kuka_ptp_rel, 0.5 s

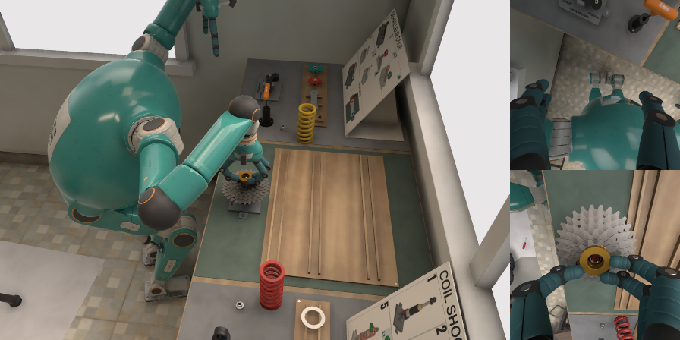R joints 136 124 -70 134 -59 106 -120, 315 -372 90, -1 0 -100, 96 -27 -1, 26, tips 0 -23 129, 12 26 131, -12 14 129. L joints 161 68 -63 112 -39 111 4, 313 115 252, 0 0 -100, 0 -100 0, 126, tips 0 75 145, 12 -74 147, -12 -74 147. Torso joints 259. Base. Camera 159 -1206 958, 15 70 -70, 98 -22 0

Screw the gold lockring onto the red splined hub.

R: PTP_REL {A1 0.23, A2 0.33, A3 0.12, A4 0.12, A5 0.22, A6 0.19, A7 -38.84}
R: GRIP(11.4)
L: PTP_REL {A1 0.24, A2 -0.02, A3 0.08, A4 0.18, A5 0.22, A6 -0.06, A7 0.29}
SET_base({forward 0.4, left 0.1, turn_left 0.06})
